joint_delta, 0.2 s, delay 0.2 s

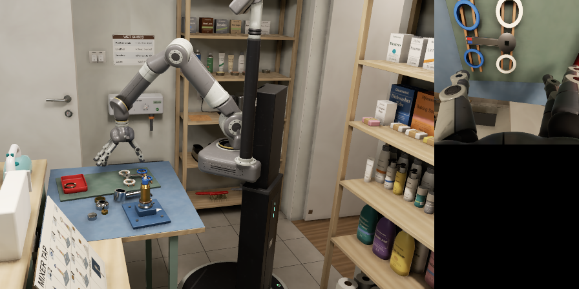R joints -33 34 -24 107 6 50 -63, 572 122 83, 0 0 -100, 67 74 0, 152, tips 0 -92 176, 30 120 161, 0 90 178, -30 122 159. Torso joints 774. Base. Camera -563 1661 834, 37 -87 -33, -91 -40 5

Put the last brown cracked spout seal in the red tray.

R457452478516468536555490t500511500i500504496m500488500r500502498 B500500500
